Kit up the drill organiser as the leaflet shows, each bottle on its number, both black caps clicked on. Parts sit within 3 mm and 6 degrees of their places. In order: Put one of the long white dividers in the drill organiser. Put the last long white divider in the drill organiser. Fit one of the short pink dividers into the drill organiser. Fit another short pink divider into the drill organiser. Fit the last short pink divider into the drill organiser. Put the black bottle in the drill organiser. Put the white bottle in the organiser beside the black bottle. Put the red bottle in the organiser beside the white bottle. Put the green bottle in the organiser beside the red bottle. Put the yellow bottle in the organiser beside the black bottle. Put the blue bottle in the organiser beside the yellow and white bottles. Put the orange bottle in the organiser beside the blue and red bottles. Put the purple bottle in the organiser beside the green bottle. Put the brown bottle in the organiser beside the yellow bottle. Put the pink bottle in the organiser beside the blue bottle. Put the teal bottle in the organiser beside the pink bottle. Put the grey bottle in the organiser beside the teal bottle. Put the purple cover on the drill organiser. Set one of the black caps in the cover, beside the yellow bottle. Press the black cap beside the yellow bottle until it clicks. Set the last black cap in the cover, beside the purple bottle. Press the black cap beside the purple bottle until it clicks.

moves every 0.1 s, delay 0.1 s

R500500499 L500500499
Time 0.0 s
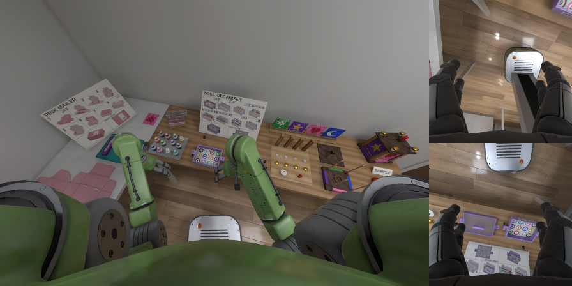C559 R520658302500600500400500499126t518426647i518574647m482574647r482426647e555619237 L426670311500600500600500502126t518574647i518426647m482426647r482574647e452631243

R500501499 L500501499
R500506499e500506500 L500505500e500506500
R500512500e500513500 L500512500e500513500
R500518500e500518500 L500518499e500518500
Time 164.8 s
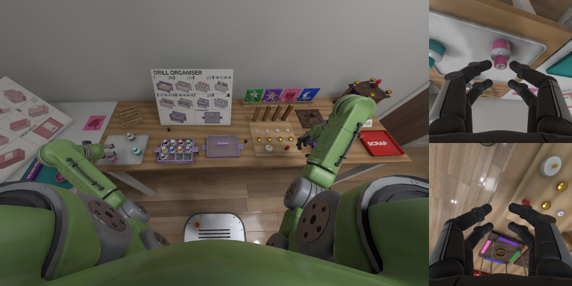C559 R605644328500600500450500587026t518479646i518521647m482521647r482479647e565607268 L368659332486587547404500472027t518522646i518478647m482479647r482521647e435627256

L501500499t500498500i500503500m500503500r500497500
L501501499t500495500i500506500m500505500r500495500
Lm500505500
L500500500501500499500t500495500i500505500m500505500r500495500
Lt500495498i500509497m500508497r500492497
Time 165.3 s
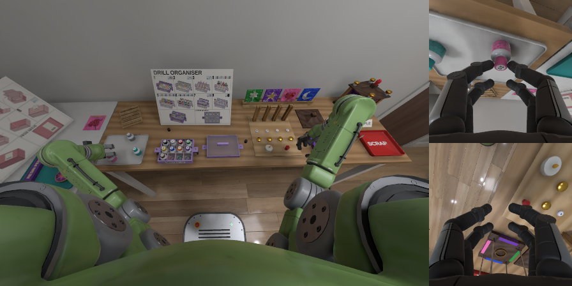C559 R605644328500600500450500587026t518479646i518521647m482521647r482479647e565607268 L369659332486587547404499472019t518518646i518482647m482482647r482518647e435627256

L500500499500500500500t500484493i500524488m500523489r500477489
Lt500475487i500536478m500533480r500467480
L500499499t500477488i500534480m500526485r500474485
L500498499t500477489i500532483m500521489r500479489
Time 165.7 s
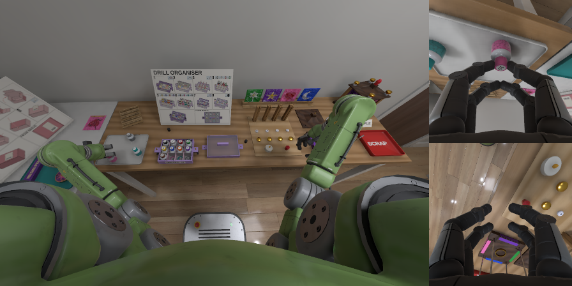C559 R605644328500600500450500587026t518479646i518521647m482521647r482479647e565607268 L369659332486587548404500472014t518516646i518485646m482495642r482505642e435627256

L500491499t500478490i500531484m500520490r500480490
L501483499500499500500
L503472501500498500500t500480491i500530485m500519490r500482490
L508464505500496500500t500481492i500528487m500517491r500484491
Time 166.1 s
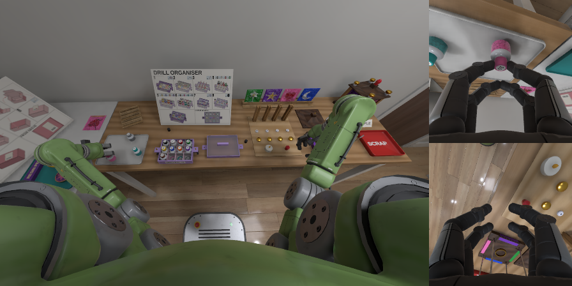C559 R605644328500600500450500587026t518479646i518521647m482521647r482479647e565607268 L369656332486587548404500471014t518515646i518485646m482495643r482505643e435626256

L520461512500494500500t500483492i500526488m500514492r500486492
L532465520500493500500t500484493i500524489m500513493r500488493
L543478527500493499500t500486494i500522491m500511495r500489495
L548490530500493499500i500521491m500510495r500490495
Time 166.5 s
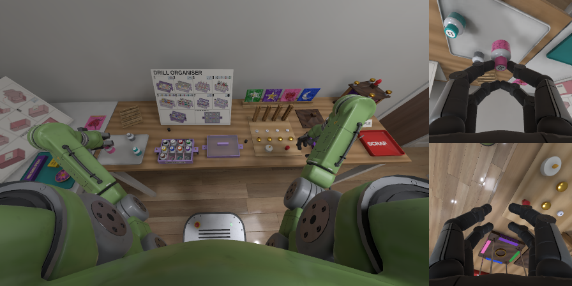C559 R605644328500600500450500587026t518479646i518521647m482521647r482479647e565607268 L377641337482587546407500464015t518515646i518485646m482495643r482505643e436621259

L550497531500492500500t500487495m500509496r500491496
L551498532501491500500i500520492m500508496
L553500530501492499500t500488495i500519492r500492496
L554500524501492499500m500507496
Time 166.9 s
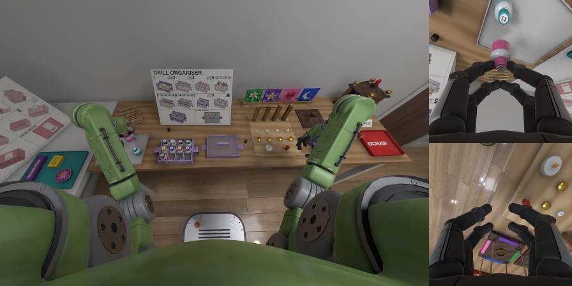C559 R605644328500600500450500587026t518479646i518521647m482521647r482479647e565607268 L397638351476587543412499452015t518516646i518485646m482495643r482506643e442620262

L555499511500491499500t500489495i500517493m500506497r500494497
L556499496500491499500
L552499478500492499500
L545500463500492499500t500487495i500518492m500508496r500492496
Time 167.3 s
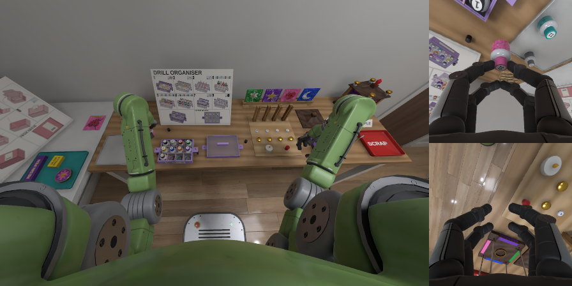C559 R605644328500600500450500587026t518479646i518521647m482521647r482479647e565607267 L421638356470587540419500441015t518516646i518485646m482494643r482506643e449618262

L538503455500492499500t500486494i500520491m500510495r500491495
L533508454500493499500r500490495
L525517461499494499500
L517524472499495499500i500521491
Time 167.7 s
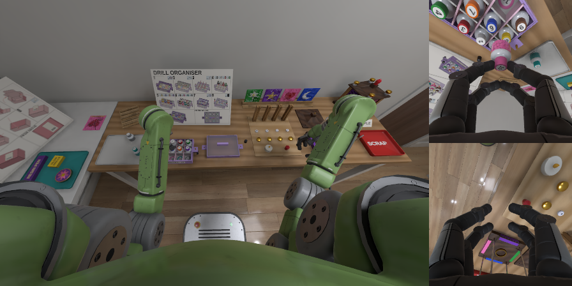C559 R605644328500600500450500587026t518479646i518521647m482521647r482479647e565607268 L439639339466586537427500432015t518516646i518485646m482494643r482506643e451618247

L509525485r500490495
L503521494499498500500t500485494m500511495
L500512497
L499504498500500499500
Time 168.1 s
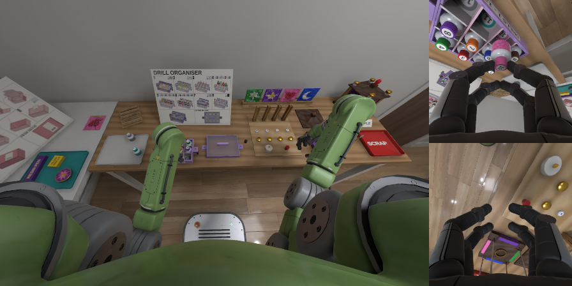C559 R605644328500600500450500587026t518479646i518521647m482521647r482479647e565607268 L444649332464587535430500428015t518516646i518485646m482494643r482506643e450620239

hold
Lt500486494i500520491m500509495
Lt500487495i500520492m500509496r500491496
hold
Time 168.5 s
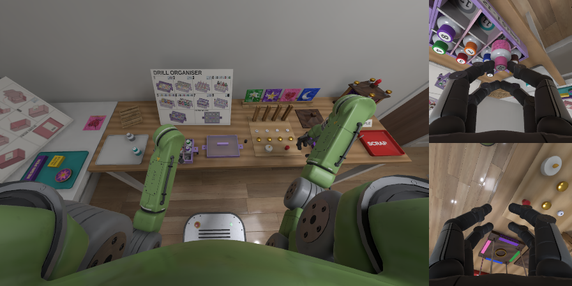C559 R605644328500600500450500587026t518479646i518521647m482521647r482479647e565607268 L444650331465587535430500428015t518516646i518485646m482494643r482506643e450621238

hold
Li500519492m500508496r500492496
Lt500487495i500518493
Lt500488495i500517493m500507497r500493497
hold
L499500500m500506497r500494497
Li500516493
L499501499t500489495
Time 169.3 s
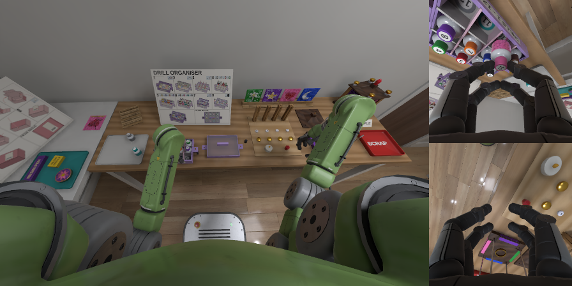C559 R605644328500600500450500587026t518479646i518521647m482521647r482479647e565607268 L444650332465587535430500428015t518516646i518485646m482494643r482506643e450621239

L499502498
L499503498
L499505499t500487495i500518492m500508496r500492496
L499506500t500485494i500520491m500510495r500490495
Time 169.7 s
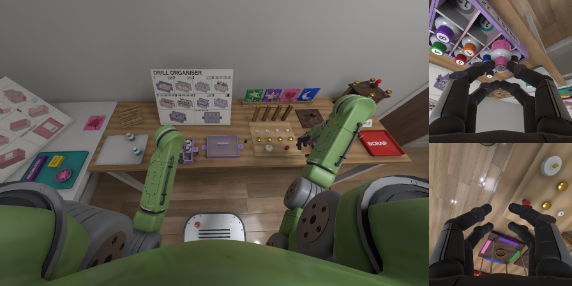C559 R605644328500600500450500587026t518479646i518521647m482521647r482479647e565607268 L443651332465587535430500428015t518516646i518485646m482494643r482506643e450621238

L499505500i500521491m500511495r500489495
L499504499
L500505498m500510495r500490495
L500505498
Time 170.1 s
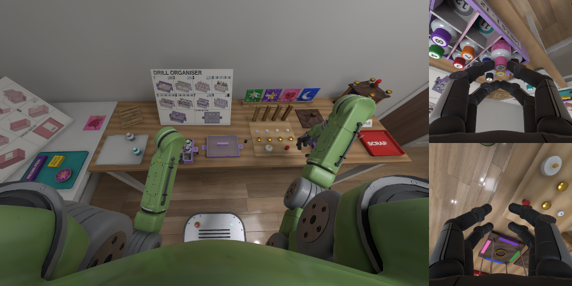C559 R605644328500600500450500587026t518479646i518521647m482521647r482479647e565607268 L443654332465587535430500428015t518516646i518485646m482494643r482506643e450622238

L500505499t500486495i500519492m500509496r500491496
L499505500
L499506500
L500505499t500488495i500517493m500507497r500493497
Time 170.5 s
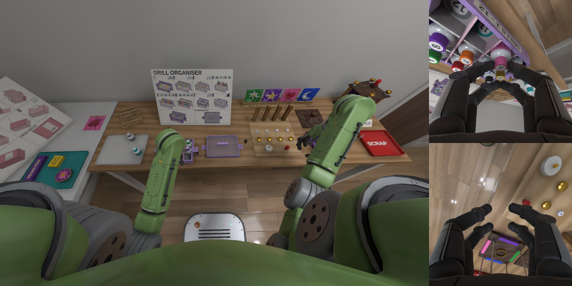C559 R605644328500600500450500587026t518479646i518521647m482521647r482479647e565607268 L443656332465587535430500428015t518516646i518485646m482494643r482506643e450622237

L500504498t500489496i500515494m500505498r500495498
L500504499t500490496i500514495m500504498r500496498
L499503499t500491497i500513496m500503499r500497499
Lt500492497i500512496m500502499r500498499
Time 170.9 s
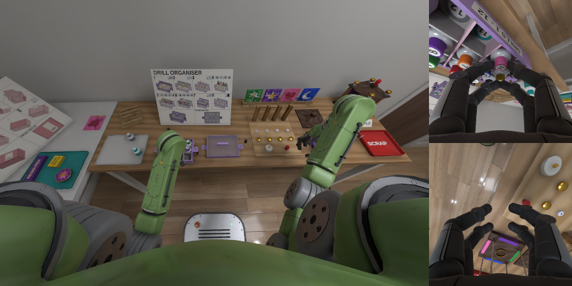C559 R605644328500600500450500587026t518479646i518521647m482521647r482479647e565607268 L443659332465587535430500428015t518516646i518484647m482494643r482506643e450623237

Li500512496r500499499
Lt500493497i500511496m500501499
Lr500499499
Lt500497499i500505498m500501500r500499500
Lt500500501i500501500m500501500
L500499499t500501500i500499500m500499500r500501500
Lt500501500i500499500m500498500r500502500
Lt500502499i500498500m500497500r500503500
Lt500503499i500497499m500497500r500503500
Lt500505500i500495500m500491502r500509502
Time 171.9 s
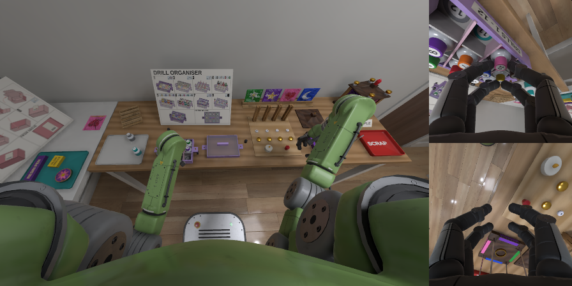C559 R605644328500600500450500587026t518479646i518521647m482521647r482479647e565607268 L443659332465587535430500428020t518518647i518482647m482492644r482509643e450623237

Lt500503500m500490502r500510502
Li500498500m500490502r500509502
L498495499
L497489500500499500500m500496501r500503501
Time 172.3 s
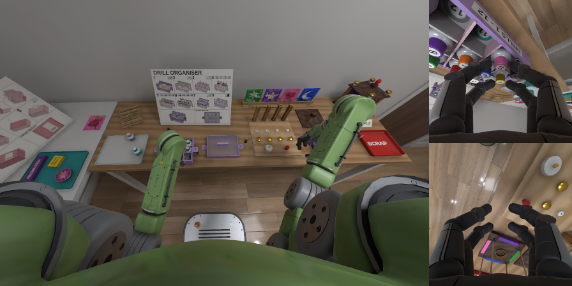C559 R605644328500600500450500587026t518479646i518521647m482521647r482479647e565607268 L443659332465587535430500428028t518522646i518478647m482482645r482518645e450623237

L488485503500495500500r500502501
L473486508500488500500
L459487514500481500500
L449487517500474500500r500501500
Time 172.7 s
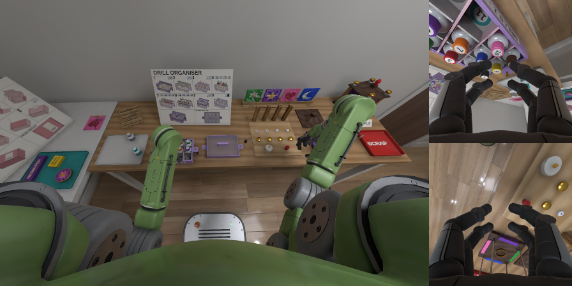C559 R605644329500600500450500587026t518479646i518521647m482521647r482479647e565607268 L438653334462587531437500423028t518522646i518478647m482479646r482521646e451622241

L443489516500470500500
L439493512500469501500
L441499505500471501500
L448505498501475501500
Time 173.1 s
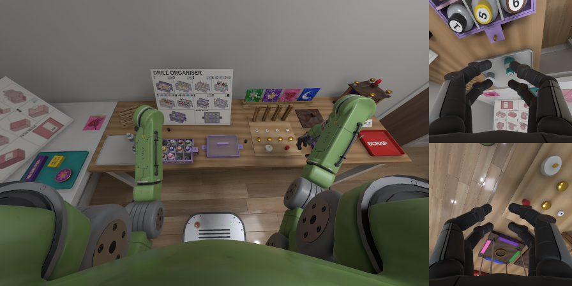C559 R605645328500600500450500587026t518479646i518521647m482521647r482479647e565607268 L414649339453587513473500404028t518522646i518478647m482479646r482522646e450618258

L460510495501482501500
L475512495501489501500
L488510497500495501500
hold
